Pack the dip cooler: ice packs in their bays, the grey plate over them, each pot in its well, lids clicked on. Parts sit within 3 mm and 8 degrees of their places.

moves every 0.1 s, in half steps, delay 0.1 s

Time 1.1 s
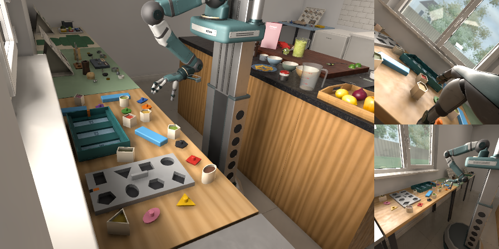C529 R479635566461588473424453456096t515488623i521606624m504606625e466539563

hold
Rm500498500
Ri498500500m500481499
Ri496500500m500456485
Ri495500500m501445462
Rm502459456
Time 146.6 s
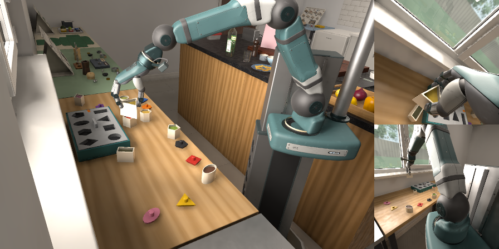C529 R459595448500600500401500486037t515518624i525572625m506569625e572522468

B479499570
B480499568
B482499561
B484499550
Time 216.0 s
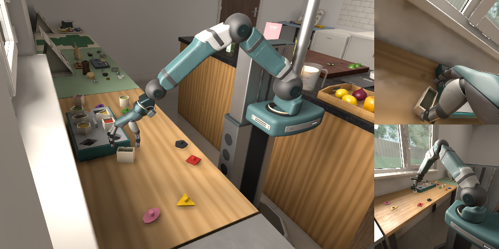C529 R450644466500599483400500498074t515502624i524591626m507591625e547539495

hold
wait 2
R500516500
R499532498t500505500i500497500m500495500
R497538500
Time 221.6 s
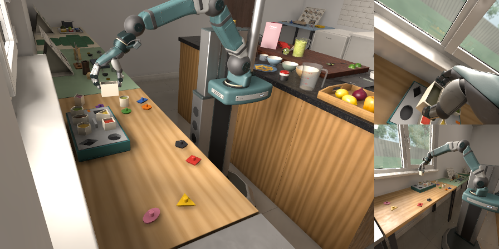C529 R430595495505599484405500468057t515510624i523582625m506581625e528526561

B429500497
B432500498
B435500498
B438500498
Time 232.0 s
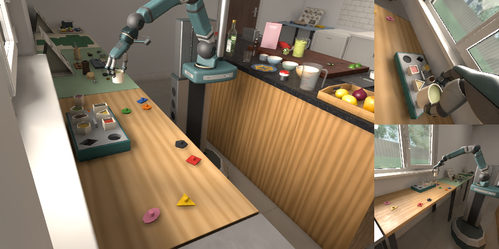C529 R429600544490599507442500418045t515516624i524576625m506576625e508521625

hold
hold
R502508483500498500500
R505520461500494500500
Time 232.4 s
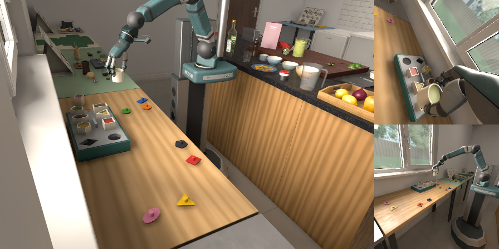C529 R429599542489599507443500418045t515516624i524576625m506576625e508521625

R508534434500492500500
R509542416500490500500
R511546406500490500500
R513546402500488500500
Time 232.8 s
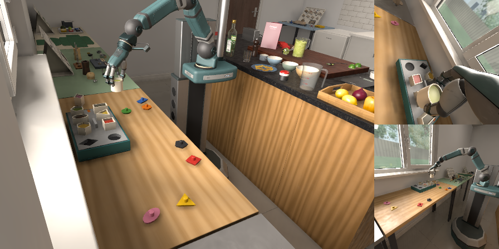C529 R431607527490599507448500414045t515516624i524576625m506576625e503527617

R513546402500490500500
R512548403497490500500
R513548402498490501500
R513548405498490501500
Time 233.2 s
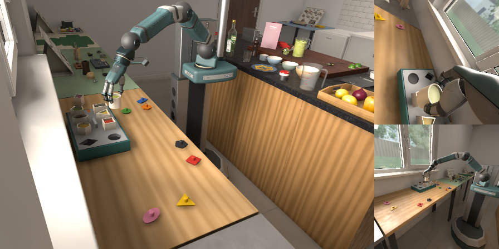C529 R432617507490599506455501411045t515516624i524576625m506576625e498541602

R512548413497492500500
R510550424497494500500
R506550445
R505550464498496501500
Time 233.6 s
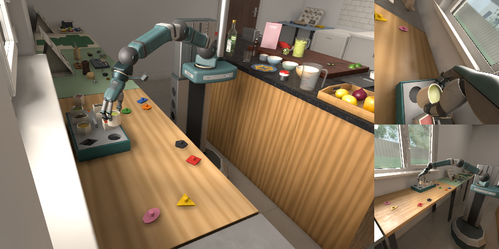C529 R434628489490599506460501408045t515516624i524576625m506576625e495560590

R504546482
R502540493
R500524500
hold
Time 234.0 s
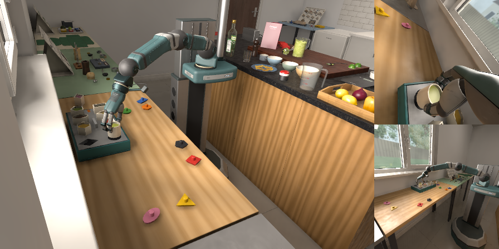C529 R435637486489599505461501408045t515516624i524576625m506576625e494570586

hold
hold
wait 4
R500506500
R500512500499502498500
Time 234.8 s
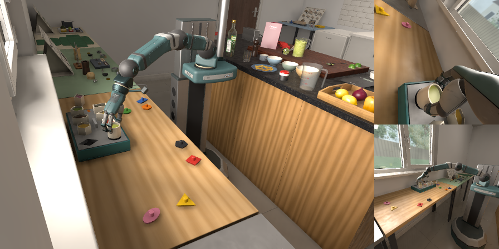C529 R435637486489599505461500408045t515516624i524576625m506576625e494570586

R500514500
R500514500
R500518500
R500520500
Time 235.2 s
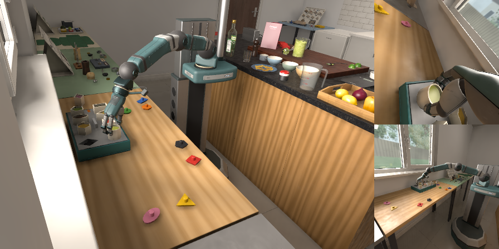C529 R435640486490599504460500408045t515516624i524576625m506576625e494572586

R500512500
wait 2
R500502500t500512498i500494499m500494498
Rt500504500i500498500m500498500
Rt500499500i500501500m500501500
Rt500497500i500503500m500503500
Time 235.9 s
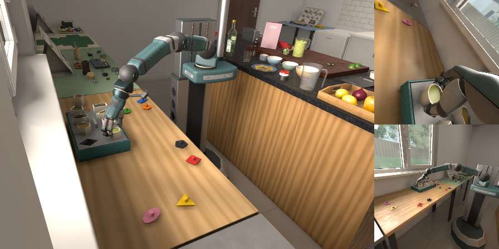C529 R435643486490599504460500408046t515515625i524577625m506577625e494573585

Rt500495500i500505500m500505500
Rt500493500i500508500m500508500
Rt500495500i500506500m500506500
Rt500498500
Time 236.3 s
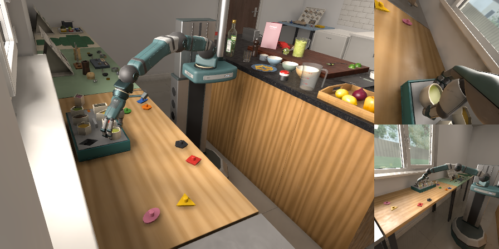C529 R435643486490599505460500408059t515509625i524583625m506583625e494573585

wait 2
R500496500
R500478500
R496458505
R481448527500508497500
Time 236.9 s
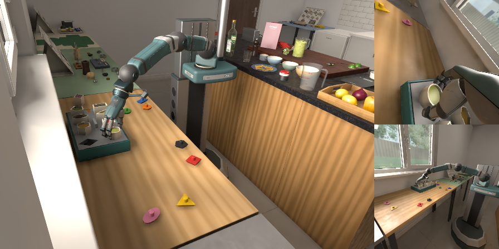C529 R435641486490599505461500408062t515508625i524585625m506585625e494572585

R463450553498518494500
R447466573497524492500t500505500i499497500m500498500
R439484584496528491500t500504500i500496500m500496500
R435496590496530491500t500506500i500497500m500497500
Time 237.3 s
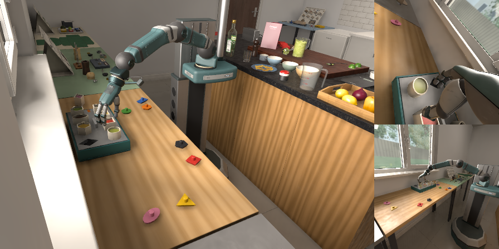C529 R428632496493600504451500413060t515509625i524585625m506585625e492561591

R433500591494530492500t500499500i500499500m500499500
R433502594494532492500t500499500m500499500
R433502594494532492500t500499500
R433502594494530492500
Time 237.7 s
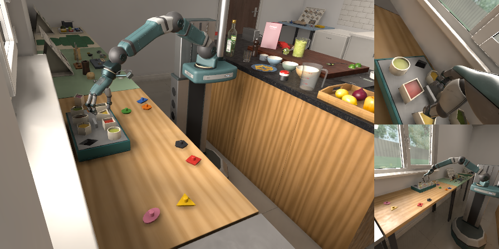C529 R415631515500600499432500427055t515512625i524582625m506582625e488552601

R433500591492530493500
R435502592492532493500
R433502594492532493500
R434502595492530496500
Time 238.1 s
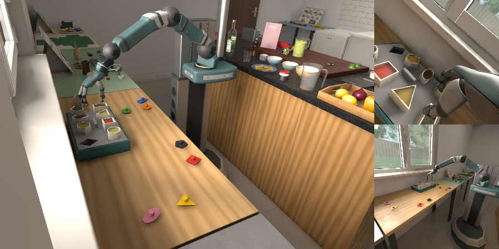C529 R401632534505600493417500445054t515512625i524582625m506581625e483547610

R433500594492530496500
R436500594492532496500
R436502594490532497500
R434502595490530497500
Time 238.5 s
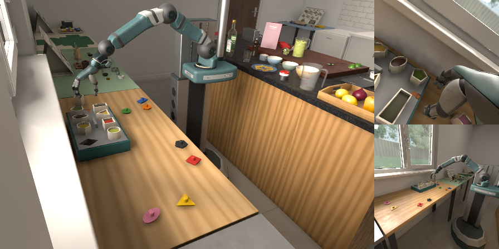C529 R388632553506599485406500465054t515512625i524582625m506581625e479545618

R434502595490530497500
R436504594492530499500
R437510593490528500500
R445528582490526500500
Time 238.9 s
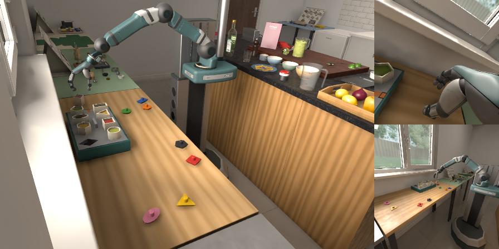C529 R374633573503597477401500488054t515512625i524582625m506581625e474546626

R455544570493520500500
R472550542497512500500
R491544517
R500526503
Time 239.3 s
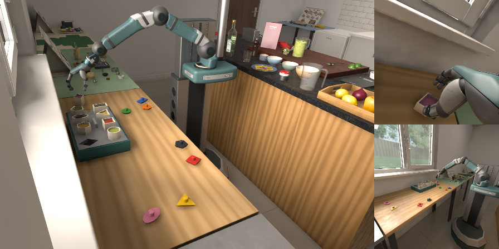C529 R365640587500596471400501502054t515512625i524582625m506581625e468551631

R501510502
hold
hold
hold
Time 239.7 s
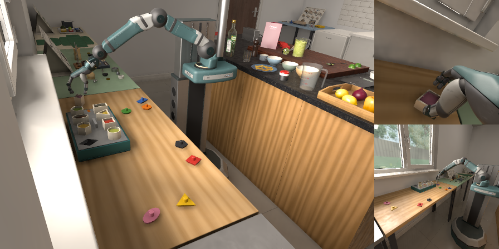C529 R365644587500596471400500503054t515512625i524582625m506581625e467553631

R500516500
R498532501t500505500i500495500m500495500
R498538501
R500534500i500495500m500495500
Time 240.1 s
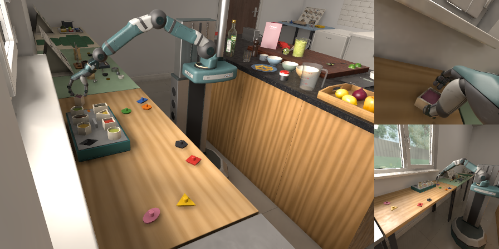C529 R365648587500596471400500503050t515514625i524579625m506579625e467554630

R500522500t500504500i500495500m500495500
Rt500504500i500495500m500495500
Rt500504500i500495500m500495500
Rt500500499i500495500m500501500
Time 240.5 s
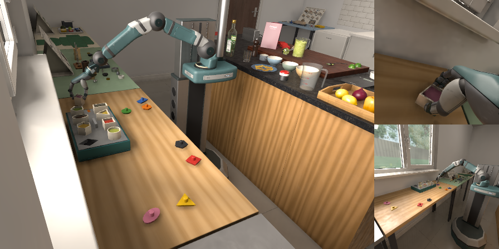C529 R365652587499596471400500503040t515518625i524574625m506573625e465557630

Rt500504499i500499499m500499499
Rt501511498i500497499m500496498
Rt501518497i499495499m500492498
R502496499i499493499
